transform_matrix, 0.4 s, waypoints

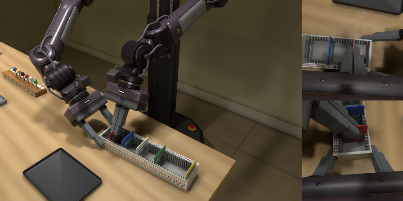R 585 -118 19, 36 67 -65, 88 -47 0, 62. L 600 -89 51, 46 -24 -86, -46 -89 0, 1. Camera 1089 56 490, -82 -8 -56, -10 99 0
right matrix: 0.306 0.883 0.357 0.585 0.570 -0.470 0.674 -0.118 0.763 -0.003 -0.646 0.019; gripper: 0.062
left matrix: 0.761 -0.462 0.456 0.600 -0.396 -0.887 -0.238 -0.089 0.515 0.000 -0.857 0.051; gripper: 0.001

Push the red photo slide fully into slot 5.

right matrix: 0.306 0.882 0.358 0.585 0.570 -0.471 0.674 -0.118 0.763 -0.002 -0.646 0.019; gripper: 0.052
left matrix: 0.760 -0.462 0.457 0.603 -0.396 -0.887 -0.238 -0.083 0.515 0.000 -0.857 0.099; gripper: 0.000
